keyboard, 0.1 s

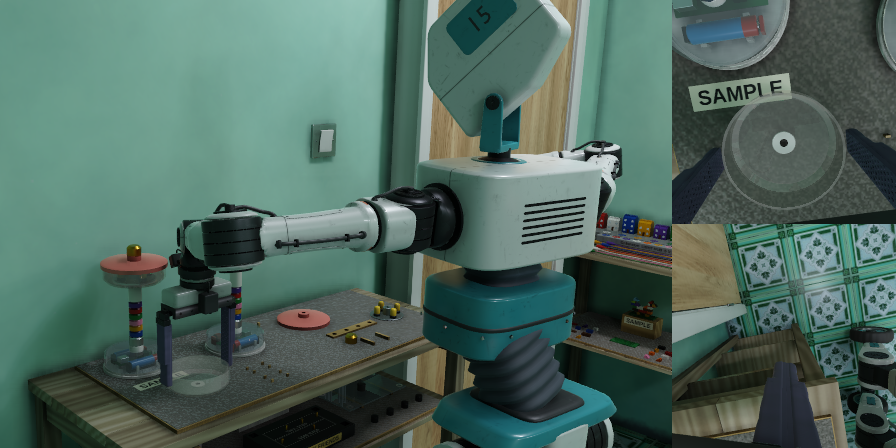R 357 515 1844, 0 100 0, 44 0 -90, 0. L -244 578 1328, 0 100 0, 69 0 72, 128. Base. Camera 621, 1 21 98, 100 -3 0

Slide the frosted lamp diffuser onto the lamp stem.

L> x3
